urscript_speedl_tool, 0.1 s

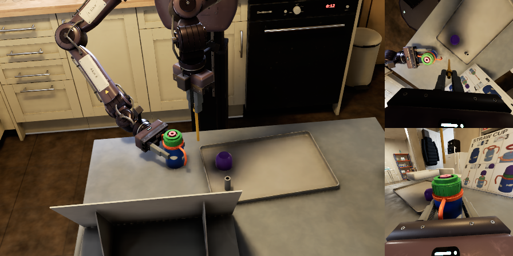R -108 914 1012, 76 9 -64, -65 0 -76, 60. L -30 703 951, 0 100 0, 70 0 -72, 14. Base. Camera 974, -3 63 77, 100 5 0

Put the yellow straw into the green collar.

speedl(in_tool([0.000, 0.000, 0.000, 0.00, 0.00, 0.00]), a=5) # right
rq_move(137) # right
speedl(in_tool([-0.015, -0.206, -0.033, -0.02, 0.00, -0.38]), a=5) # left
rq_move(255) # left
set_base([0.000, 0.000, 0.00])
